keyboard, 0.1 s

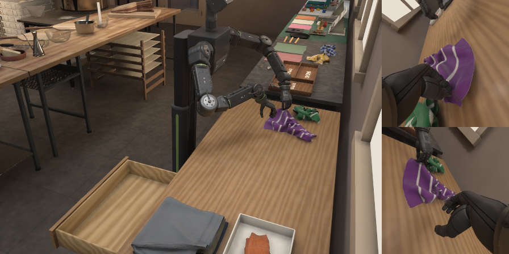R 442 883 1696, 0 100 0, 98 0 20, 37, tips 13 15 104, 18 64 105, 3 65 105, -10 65 102, -23 67 92. L 609 961 1946, 9 100 -1, 6 0 100, 0, tips 11 -35 105, 18 -43 106, 2 -40 105, -11 -38 102, -23 -40 91. Base. Camera 1836, 1 49 87, 100 -1 0

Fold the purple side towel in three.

R> x1 L> a1 f2 w1 e1
